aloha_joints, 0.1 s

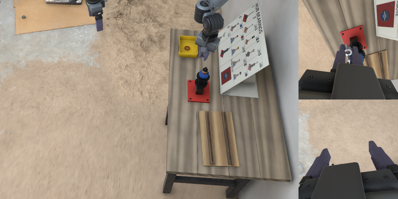R joints 41 -4 -9 48 -70 -87 -79, 578 -93 1096, 0 0 -100, 36 93 0, 94. L joints -11 5 2 103 68 -96 124, 317 354 1020, 0 0 -100, -21 98 0, 17. Torso joints 736. Base. Camera 1227 814 2153, -41 -35 -84, -70 72 5
[-0.196, 0.089, 0.028, 1.802, 1.189, -1.672, 2.157, 0.18, 0.722, -0.074, -0.163, 0.829, -1.229, -1.515, -1.374, 1.00, 0.736, 0.000, 0.000, 0.000]

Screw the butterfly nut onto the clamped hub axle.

[-0.145, 0.167, 0.017, 1.779, 1.214, -1.752, 2.556, 0.00, 0.723, -0.073, -0.164, 0.828, -1.228, -1.515, -1.375, 1.00, 0.736, 0.000, 0.000, 0.000]
